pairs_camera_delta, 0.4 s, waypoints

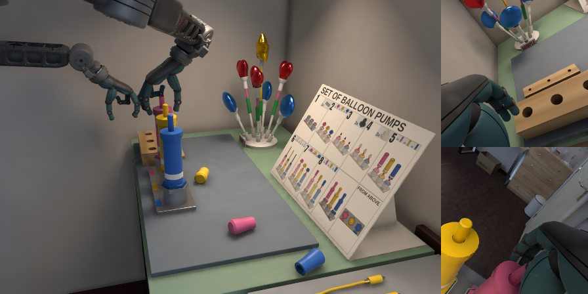R -160 -107 1065, 0 92 39, -96 12 -27, 58, tips 15 10 124, 24 83 125, 6 84 125, -10 40 66. L -322 -107 1281, 1 93 38, -90 17 -40, 61, tips 15 -9 125, 23 -84 126, 6 -85 126, -10 -40 66. Base. Camera 1285, -1 -92 -38

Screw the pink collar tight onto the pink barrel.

R: position x=+1 y=+0 z=+0 rotation rx=-0.1 ry=+0.1 rz=-0.1 grip=-13 thumb thumb_x=+0 thumb_y=+7 thumb_z=+0 index index_x=+0 index_y=-7 index_z=+0 middle middle_x=+0 middle_y=-7 middle_z=+0 ring ring_x=+0 ring_y=+0 ring_z=-1 | L: position x=+0 y=+0 z=+0 thumb thumb_x=+0 thumb_y=+0 thumb_z=+0 index index_x=+1 index_y=+0 index_z=+0 middle middle_x=+0 middle_y=-1 middle_z=+0 ring ring_x=+0 ring_y=+0 ring_z=+0 | base forward=+0 left=+0 turn_left=+0.0
